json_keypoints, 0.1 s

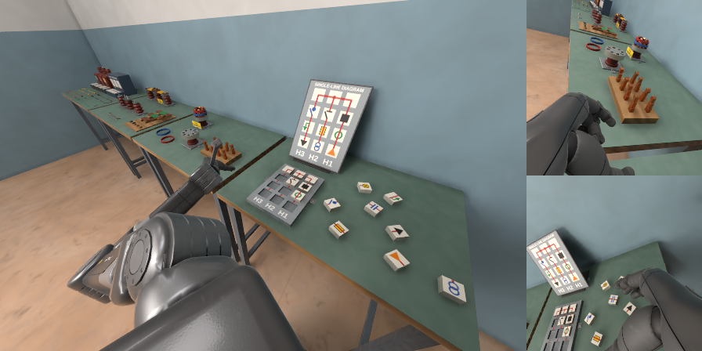R 458 -60 373, -22 87 -45, 97 14 -20, 96, tips 15 -12 123, 21 106 124, 4 106 125, -13 107 122, -28 104 102. L 223 643 125, 74 33 -58, 40 -92 -1, 39, tips 15 -10 124, 15 -84 126, 6 -43 74, -10 -40 66, -21 -39 59. Base. Head 57 39. Camera 55 73 547, 40 65 -64, 84 -54 -3
{"right": {"points": [484.2, -164.3, 427.5, 401.9, -68.5, 384.7, 514.5, -52.5, 361.6], "thumb": [14.9, -12.0, 123.1], "index": [21.1, 105.7, 124.2], "middle": [3.9, 106.3, 125.3], "ring": [-12.5, 106.7, 121.6], "little": [-28.2, 104.4, 102.2]}, "left": {"points": [134.2, 603.9, 195.2, 235.0, 616.3, 125.0, 211.6, 670.3, 125.5], "thumb": [14.8, -9.7, 124.2], "index": [15.2, -83.8, 125.6], "middle": [5.8, -43.2, 74.3], "ring": [-10.3, -40.0, 65.9], "little": [-21.3, -39.4, 59.2]}, "base": [0.0, 0.0, 0.000], "head": [0.999, 0.679]}

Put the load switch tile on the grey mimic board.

{"right": {"points": [484.2, -164.4, 427.4, 402.0, -68.6, 384.6, 514.5, -52.5, 361.5]}, "left": {"points": [165.8, 565.6, 183.3, 268.4, 567.4, 114.4, 250.7, 623.7, 114.7], "thumb": [14.9, -9.4, 124.2], "index": [15.2, -84.0, 125.6], "middle": [5.8, -43.2, 74.4], "ring": [-10.3, -39.9, 65.9], "little": [-21.6, -39.4, 58.6]}, "base": [0.0, -0.1, 0.000], "head": [0.997, 0.679]}
